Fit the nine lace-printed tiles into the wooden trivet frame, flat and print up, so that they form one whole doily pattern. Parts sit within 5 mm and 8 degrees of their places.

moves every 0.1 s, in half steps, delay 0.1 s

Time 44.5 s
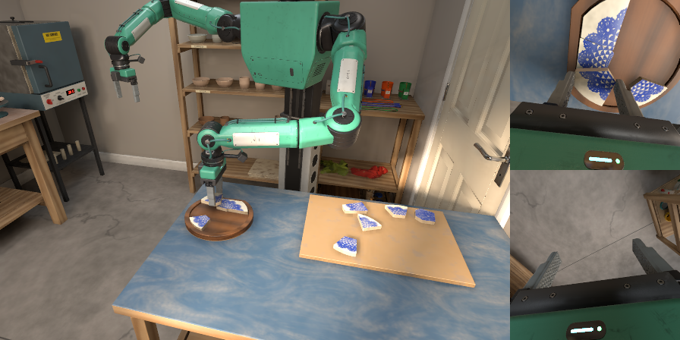C529 R364597583501600501583500444110e396507662 L468644460500600499478499402061e563581457

L489502504
hold
L503498499
hold
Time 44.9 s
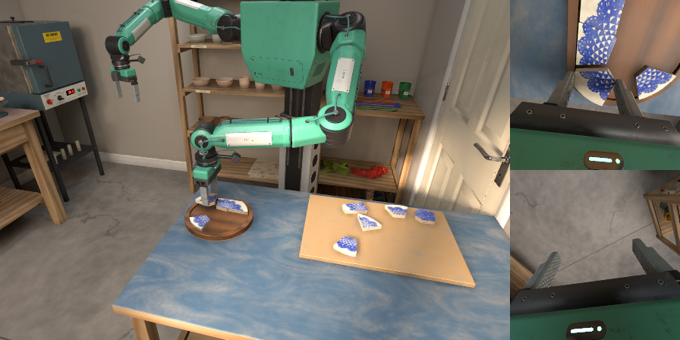C529 R364597583501600501583500444110e396507662 L465644460500600499475499403061e558581459

hold
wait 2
L504496500
hold
hold
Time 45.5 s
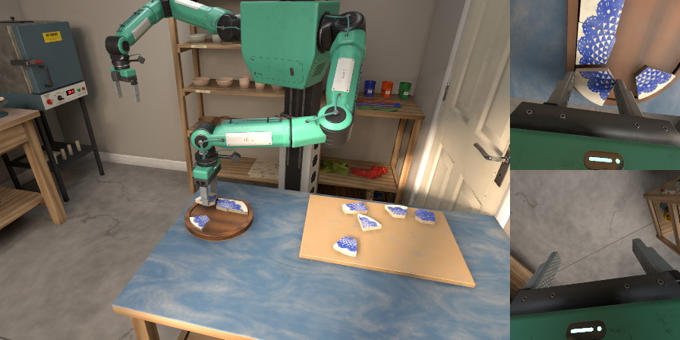C529 R364597583501600501583500444110e396507662 L465644460500600499475499403061e558581459

hold
L503500499499500502500
L502504501498500504500
L504508502500500504500
L504508502
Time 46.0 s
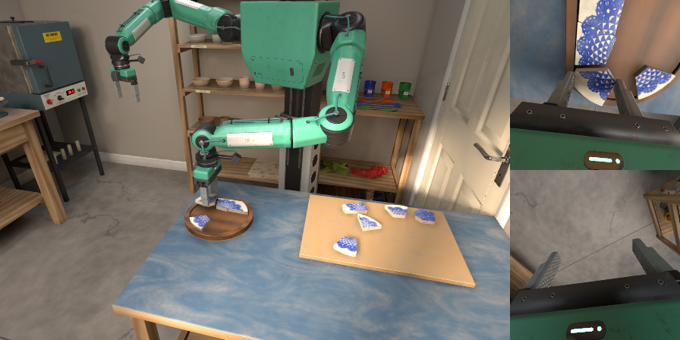C529 R364597583501600501583500444110e396507662 L465645460498600499475498403061e559581459

L504508500
L502508501
L502510501
L503508504
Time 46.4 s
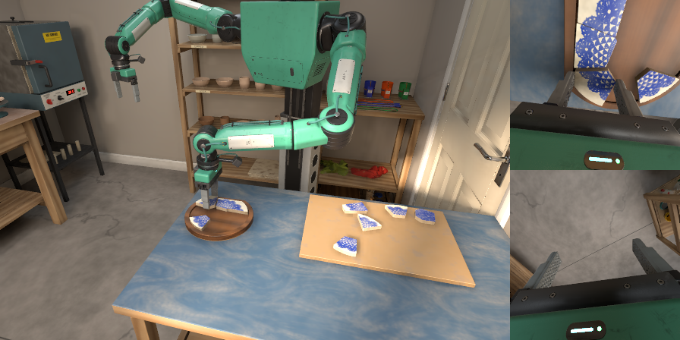C529 R364597583501600501583500444110e396507662 L465647460497600499475499403061e559582459

L504506504
L504504502
L504502502
hold
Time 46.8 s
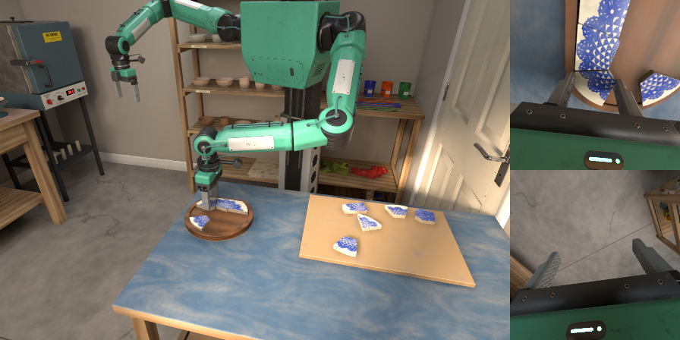C529 R364597583501600501583500444110e396507662 L465649461497600499475499403061e559583460

hold
L502500501500500500510
L502500501500500500508
hold
L504498500
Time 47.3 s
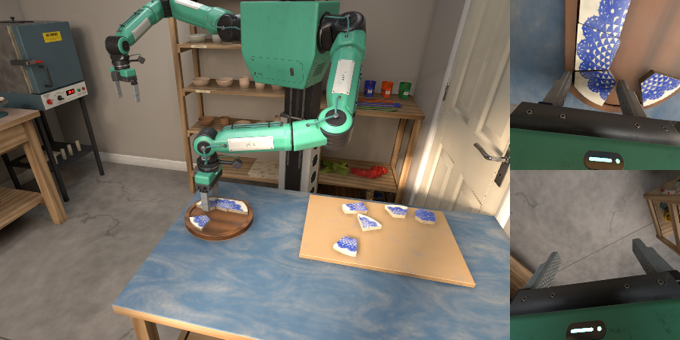C529 R364598583501600501583500444110e396507662 L465649461498600499475499403069e559583460

L504494500
L503488499
L507472499
L518454500
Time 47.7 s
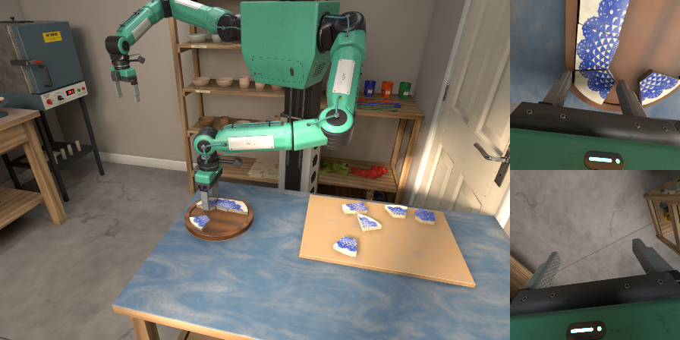C529 R364597583501600501583500444110e396507662 L465647461498600499475499403069e559583460

L541442498
L572444496
L599458494500498500500
L620478493e608484481
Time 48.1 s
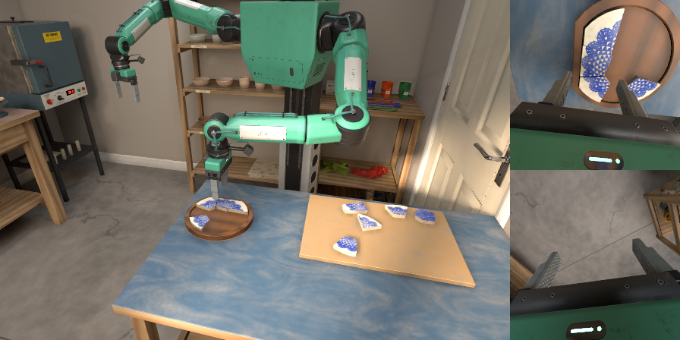C529 R364598583501600501583500444110e396507662 L476636460497600499475498403069e568579455

L629490493501498498500
L630498491501498498500
L630500491501498498500
L631500492501498498500
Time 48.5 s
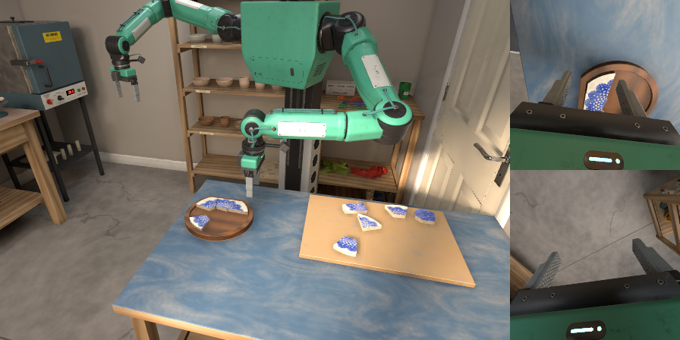C529 R364597583501600501583500444110e396507662 L503634458498600498477498403069e594576453

L631498492
L629500493501498498500
L630500491501496498500
L630500491
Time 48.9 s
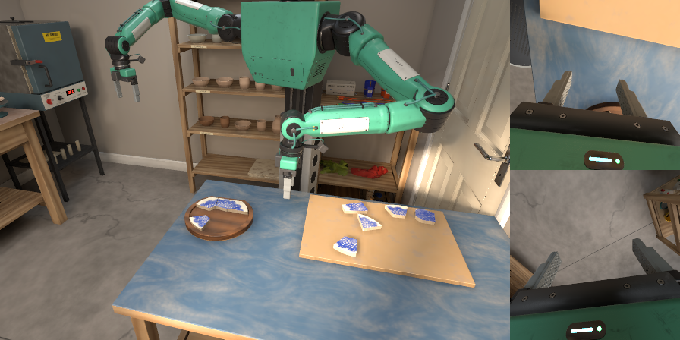C529 R364597583501600501583500444110e396507662 L531634456499600499478498402069e621569457

L629500493502498501500
L629500493
L631498492501498498500
L630500491
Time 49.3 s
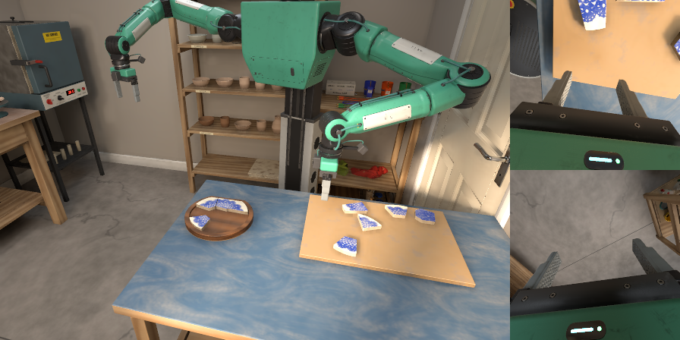C529 R364597583501600501583500444110e396507662 L559634454498600499480499402069e645555467

L629502493500498500500
L629502493500498500500
L629504493501498498500
L627506492501496498500
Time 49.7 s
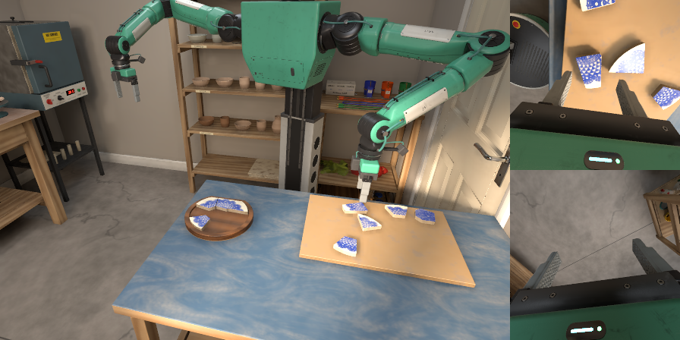C529 R364597583501600501583500444110e396507662 L587635453499600499481499402069e662536479

L618504492
L601502495e522452540
L571502497e513470527
L538500499
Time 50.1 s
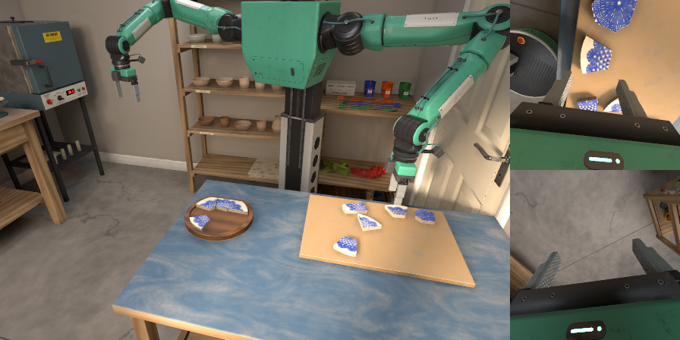C529 R364597583501600501583500444110e396508662 L610636451499600500483499401069e669521489

L518500500
hold
hold
hold
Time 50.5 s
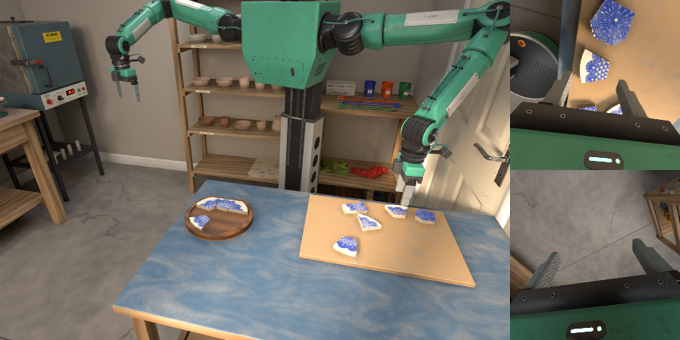C529 R364597583501600501583500444110e396508662 L614636451499600500483500401069e669518491

hold
hold
L501500503
hold
L499500502
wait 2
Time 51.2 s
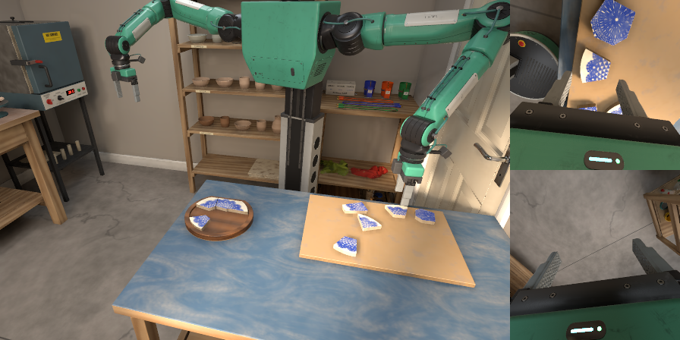C529 R364597583501600501583500444110e396508662 L613636451500600500483500401069e669519491

hold
L501506503
L501516503
L501532503500498500500
L501544503
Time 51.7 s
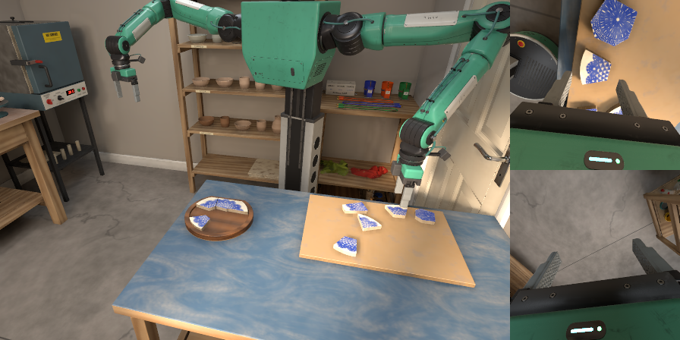C529 R364597583501600501583500444110e396508662 L613639451500600500483500401069e669520490

L501546503
L501538503
L502522501
L501510503
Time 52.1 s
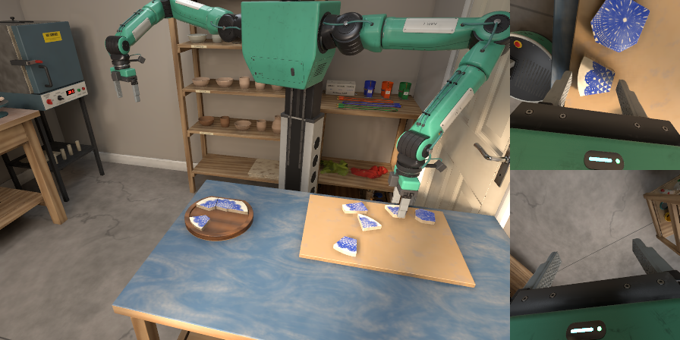C529 R364597583501600501583500444110e396508662 L613648451500600500484500401069e667525487

hold
L502500501
hold
hold
L502498501500500500480
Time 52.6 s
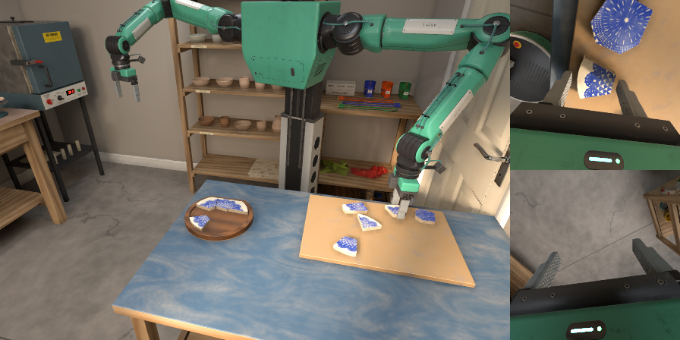C529 R364597583501600501583500444110e396508662 L613649451500600500484500401069e667526486

hold
hold
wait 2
L499492502500500500493
L499484502500500500504
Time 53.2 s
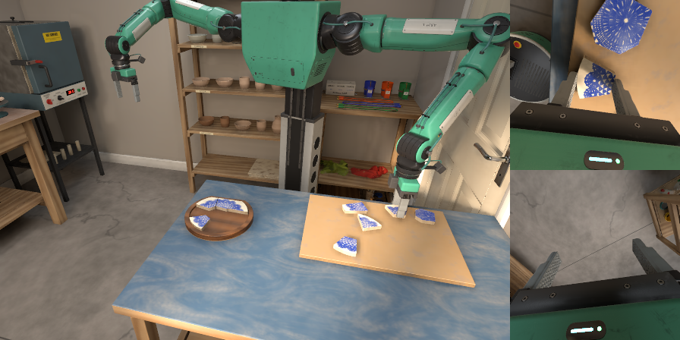C529 R364597583501600501583500444110e396508662 L614649451500600500484500401054e667526486

L493468501500498500500
L477454502500494500500
L448456501500484500500
L421466501500476500500
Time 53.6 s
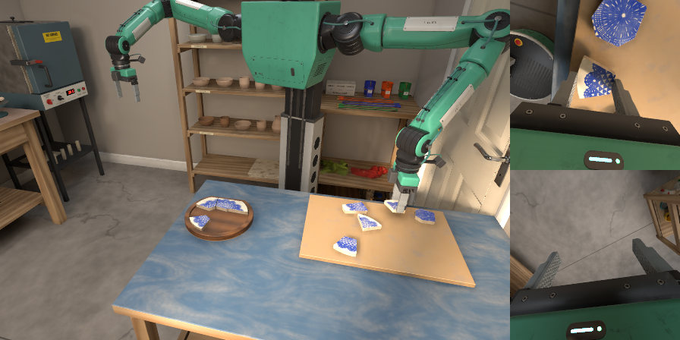C529 R364597583501600501583500444110e396508662 L611643451500600500486500401054e668524487

L398482498500470500500
L385494498500466500500
L377500499500464500500
L377500501499464502500
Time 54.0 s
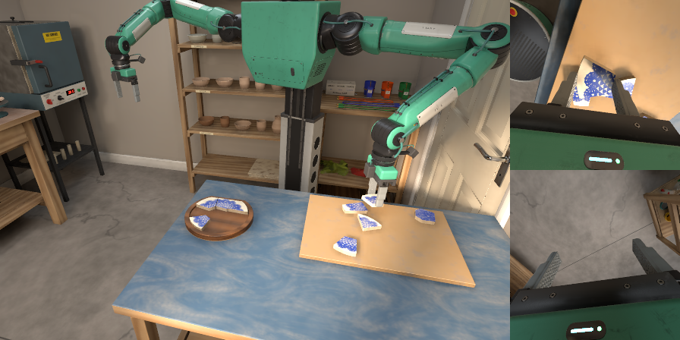C529 R364597583501600501583500444110e396508662 L590638451500600500508500400054e663534481

L378498502499464502500
L378498502500464500500e423578443
L378498502500464500500e412574444
L377498499499464502500e402572451
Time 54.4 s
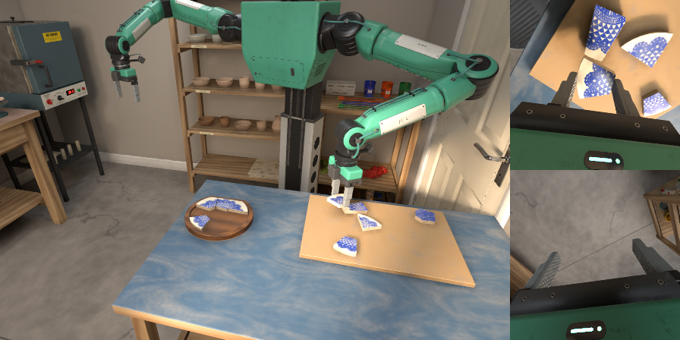C529 R364597583501600501583500444110e396507662 L564639450500600500534500406054e649552469

L377500499499464502500e399566456
L378500502500464500500
L378498502500464500500
L379498500499464502500
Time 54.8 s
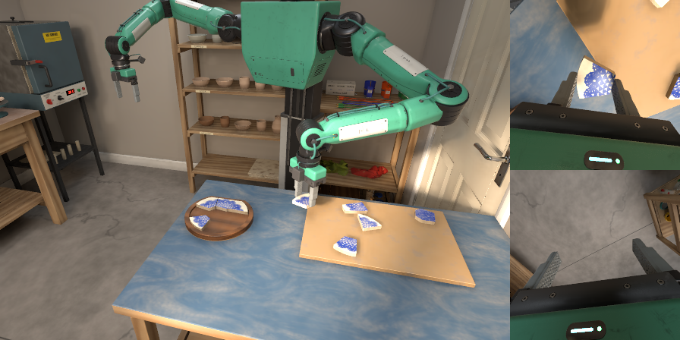C529 R364597583501600501583500444110e396507662 L537639450500600500558500419054e627567459

L379498500499464502500
L381498501499464502500
L379500500499464502500
L379504500500464500500
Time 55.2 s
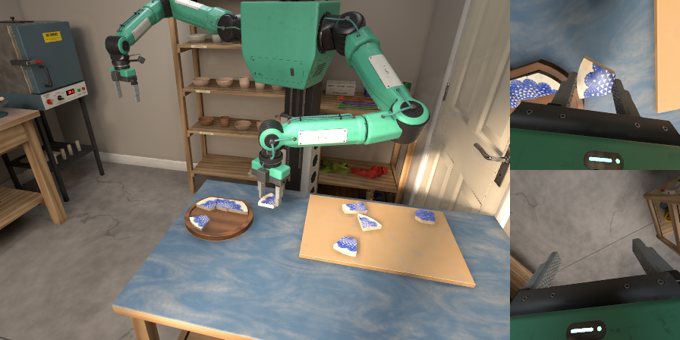C529 R364597583501600501583500444110e396507662 L510639450500600500578500438054e603577455

L381508501500464500500e375520504
L381512501497464501500
L382514499497464501500
L385514498499466502500
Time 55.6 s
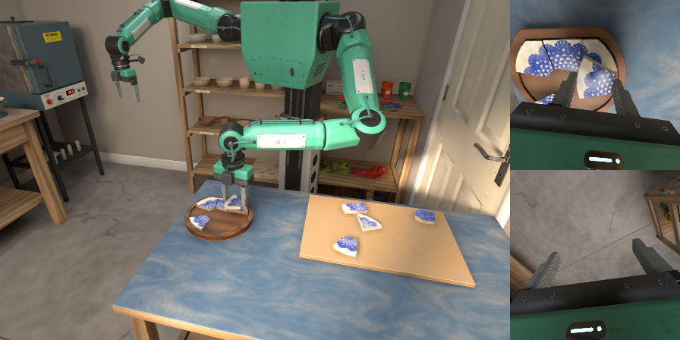C529 R364598583501600501583500444110e396507662 L479641450501600500594500465054e569583458

L400510499499470502500
L421510501499476502500
L452506498498484504500
L479502496498492504500
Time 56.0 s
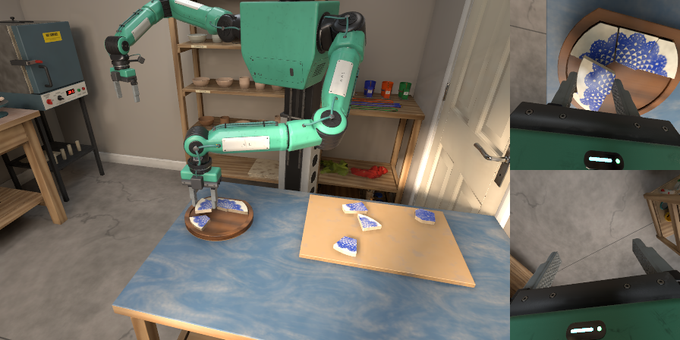C529 R364598583501600501583500444110e396507662 L459644450500600501599500485054e550584463

L496500498499498502500
L503498499
hold
L502498501500500500500
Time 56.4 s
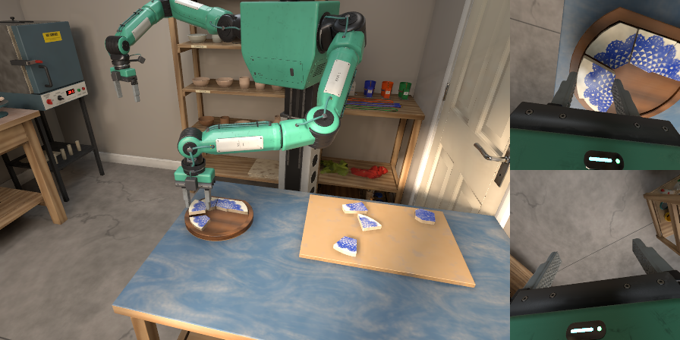C529 R364597583501600501583500444110e397507662 L457644449499600500599501487054e550584464

hold
L502500501
L503504499
L504508500501500498500
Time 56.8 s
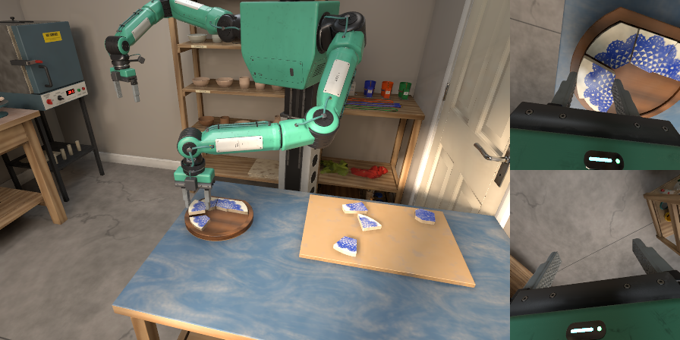C529 R364598583501600501583500444110e397507662 L457644449500600500599500487054e549584464

L504508502
L502508501
L502508501
L504508502
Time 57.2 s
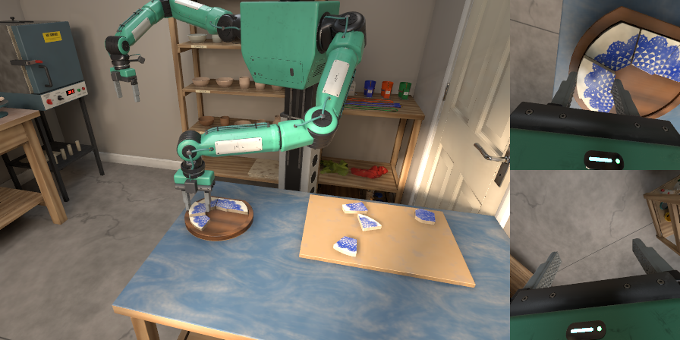C529 R364597583501600501583500444110e397507662 L457647449500600500599500487054e548584464

L504506502
L503504499
L503504499
hold
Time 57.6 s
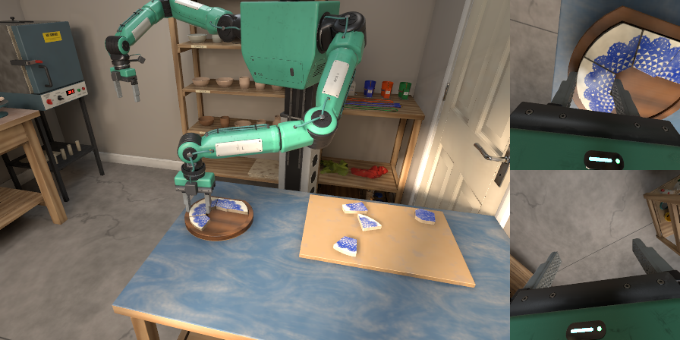C529 R364597583501600501583500444110e396507662 L457648449500600500599500487054e548585465

hold
L502500501499500502518
hold
hold
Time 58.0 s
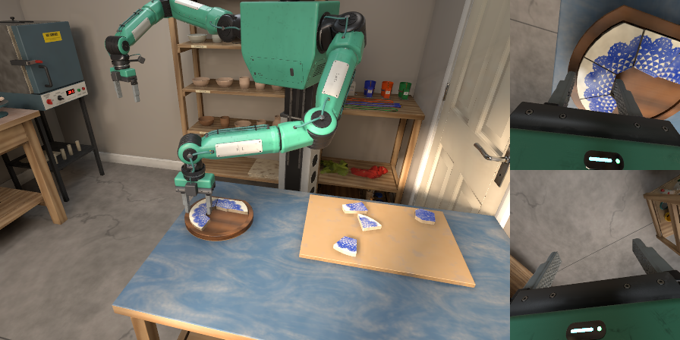C529 R364597583501600501583500444110e396507662 L457649449500600500599500487070e548585465

hold
L504496502
L504490502e496490496
L504482500
L513462497
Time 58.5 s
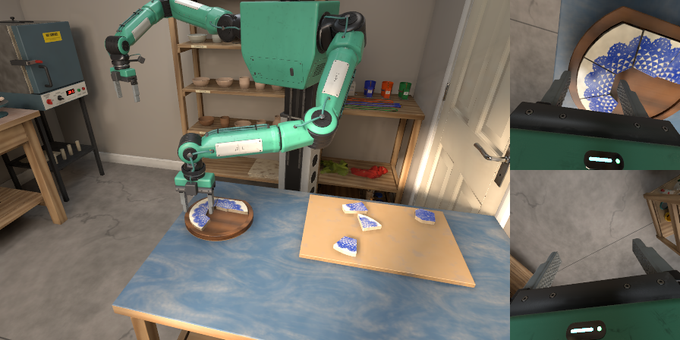C529 R364597583501600501583500444110e396507662 L457648449500600500599500487072e549585465

L526446497
L555442494500498500500
L583450490
L607468487
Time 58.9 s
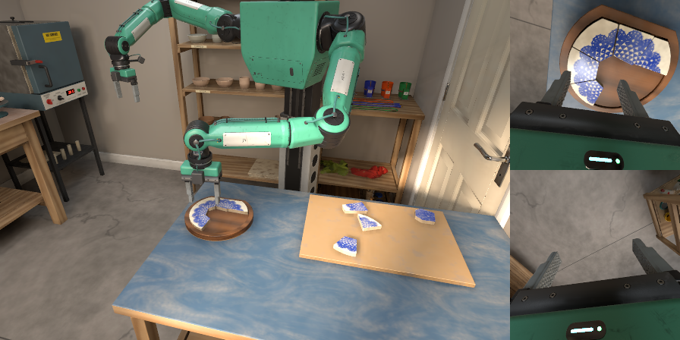C529 R364598583501600501583500444110e396507662 L465637448500600500599500488072e556582460

L621484487502498501500e613498476
L627496488e618496483
L628500486501498498500e616492491
L626500485501498498500
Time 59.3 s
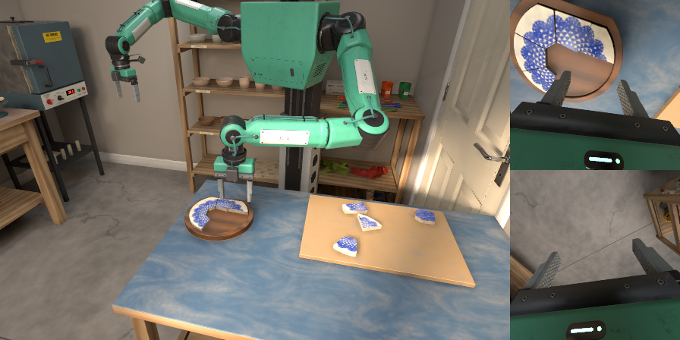C529 R364597583501600501583500444110e397507662 L490634445499600500599501489072e580582455

L626500485500498500500
L626500485500498500500
L626500485
L626500485501498498500
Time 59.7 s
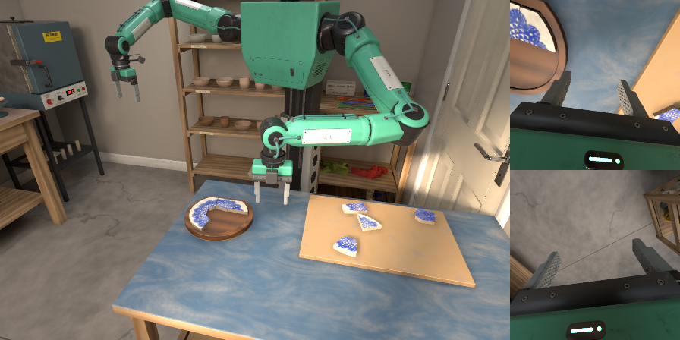C529 R364597583501600501583500444110e396507662 L517634442499600499600501491072e606578457

L626500485500496500500
L625500487e605446528
L625500487e599436530
L625502487503498499500
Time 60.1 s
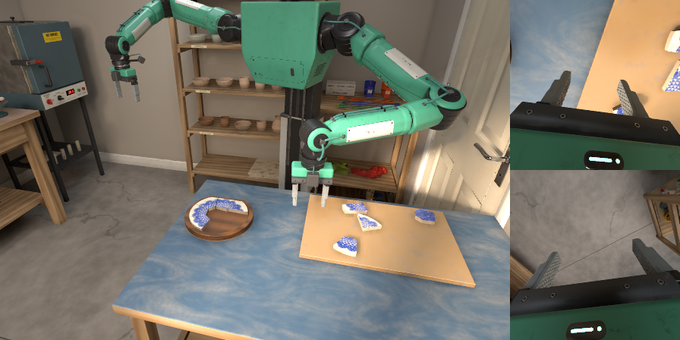C529 R364597583501600501583500444110e396507662 L544634439499600499600501492072e631569462

L626504485
L624504484500498500500
L619504486
L606504490500498500500
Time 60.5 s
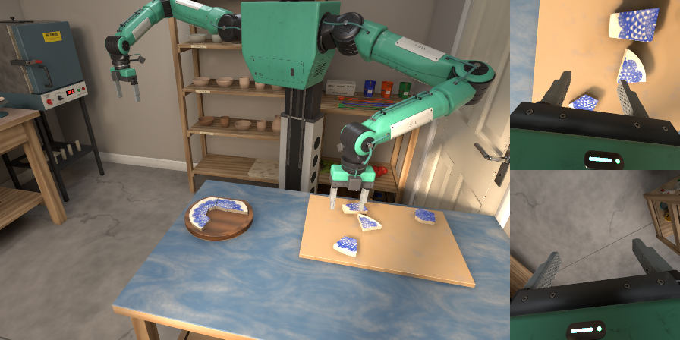C529 R364597583501600501583500444110e396507662 L571635435499600500600501494072e650554471

L585502491
L555502494
L526500497
L511500501
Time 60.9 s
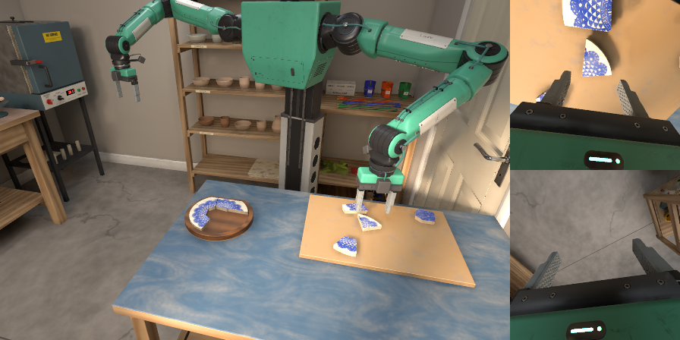C529 R364597583501600501583500444110e396507662 L587636433499600500600501494072e659543477

hold
hold
hold
L501506503
L501516503498498499500
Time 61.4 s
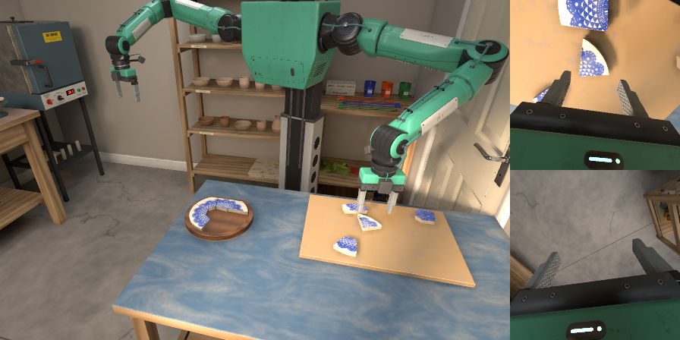C529 R364597583501600501583500444110e396507662 L587636433499600500600501494072e659542477

L502532501
L502544501
L501544503
L502536501
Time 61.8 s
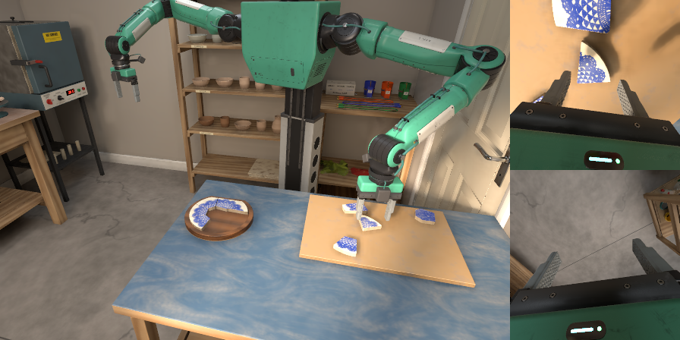C529 R364597583501600501583500444110e396507662 L587644433500600500600500495072e658545476

L502522501
L501510503
L501504503
hold
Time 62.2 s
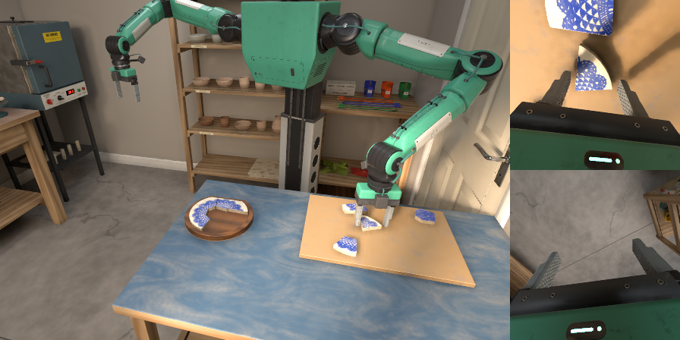C529 R364597583501600501583500444110e396507662 L587649433500600499600500495072e657548476

hold
hold
L502498501500500500480
hold
hold
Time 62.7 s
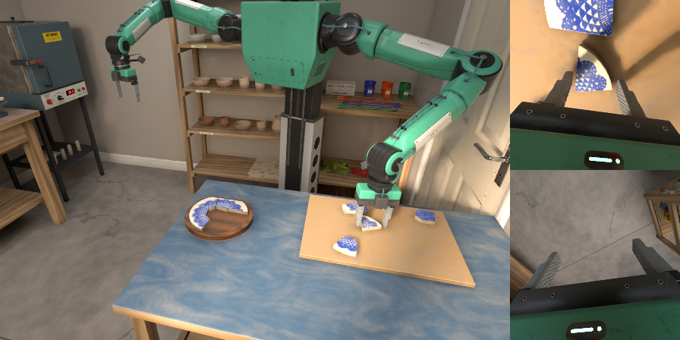C529 R364597583501600501583500444110e396507662 L587649433500600499600500495057e657549476

hold
L501494503
L501488503500500500494
L496476500500502500500
L487460500500506500500
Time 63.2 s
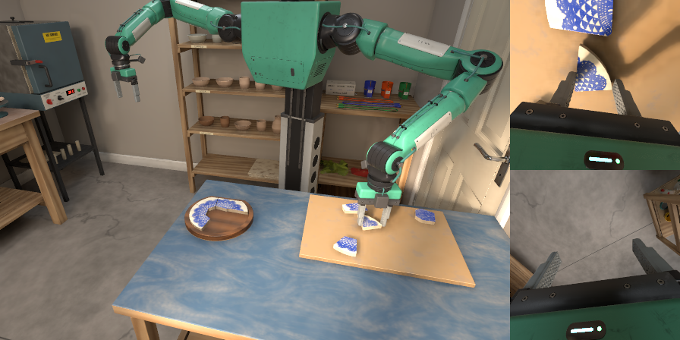C529 R364597583501600501583500444110e396507662 L587647433500600500600500495056e657548476

L464454500500516500500
L435460501500528500500
L405474502500540500500
L386488501500548500500e432566457
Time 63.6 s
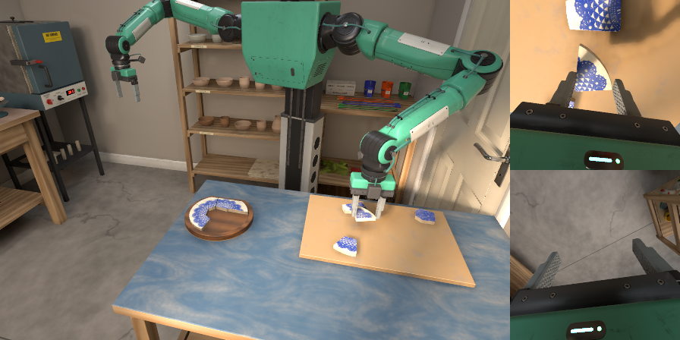C529 R364597583501600501583500444110e396507662 L579640433500600499599500483056e655549474

L375496500500552500500e417568452
L374498502500554500500
L374500502500554500500
L374498502499554502500
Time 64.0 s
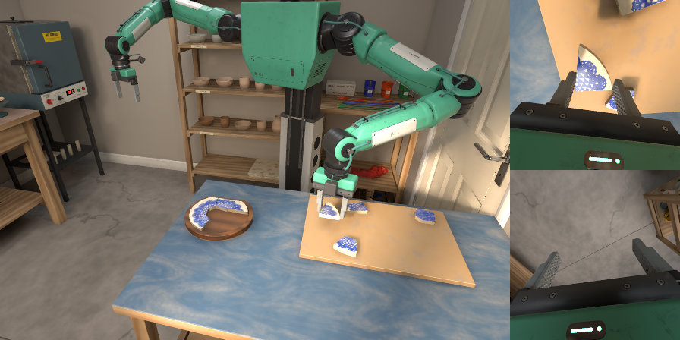C529 R364597582501600501583500444110e396507662 L553638433500600500585500447056e638564465

L374500502499554502500
L377502501500554500500
L377506501500554500500
L375510500499554502500e380518476
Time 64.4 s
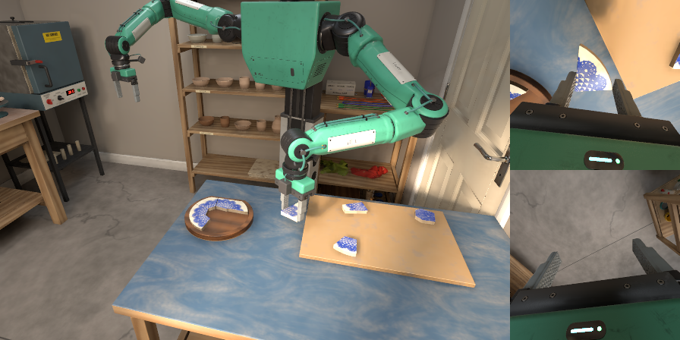C529 R364597583501600501583500444110e396507662 L525639433500600500557500418056e615574457

L377512501497554501500e378510481
L377512501497554501500
L387514502499550502500
L405512502499542502500
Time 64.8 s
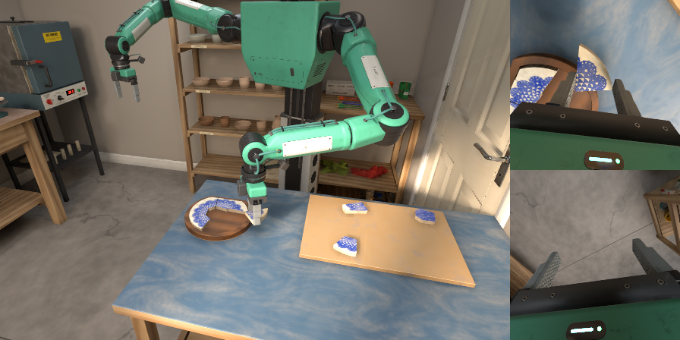C529 R364597583501600501583500444110e396507662 L498642433500600499519499402056e588577453

L435506501499530502500
L466502501499516502500
L487500500499506502500
hold
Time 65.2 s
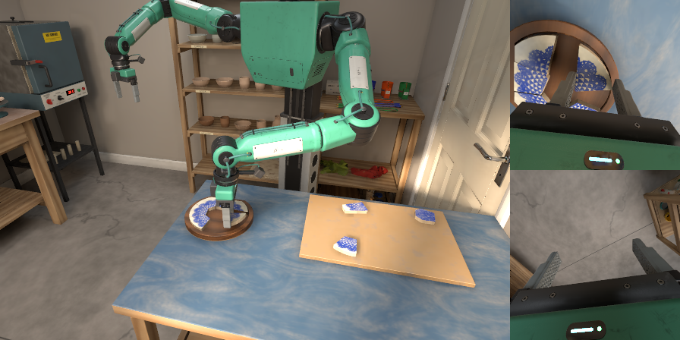C529 R364598583501600501583500444110e396507662 L482644433499600499496499400056e573577453

hold
hold
hold
hold
L504498500
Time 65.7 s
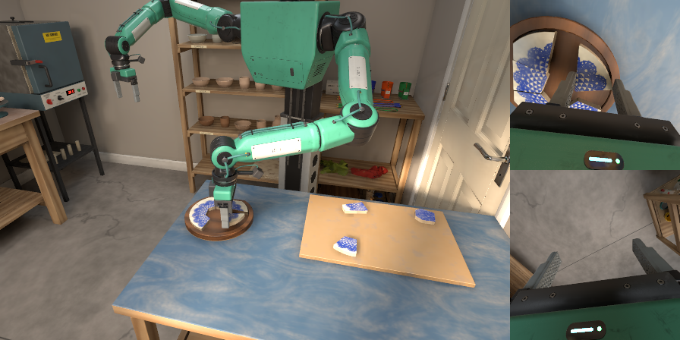C529 R364597583501600501583500444110e396507662 L481644433499600499495499400056e572577454

hold
L504496500
L504496500
hold
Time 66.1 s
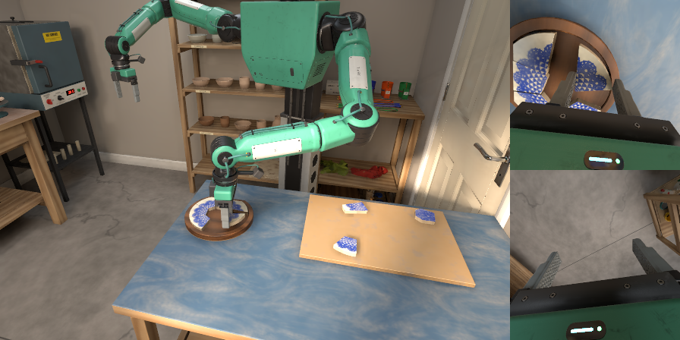C529 R364597583501600501583500444110e396507662 L481644433499600499495499400056e572577453

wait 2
L504502502502502501500
L504506502
L504508502
L502506501
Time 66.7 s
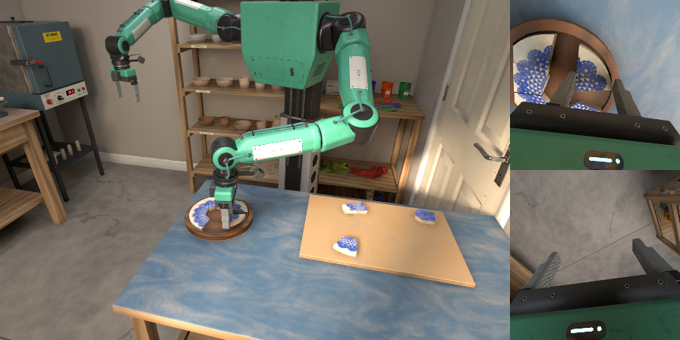C529 R364597583501600501583500444110e396507662 L482645433499600500494500400056e573578454

L502506501
L502506501
L502506501
L502506501
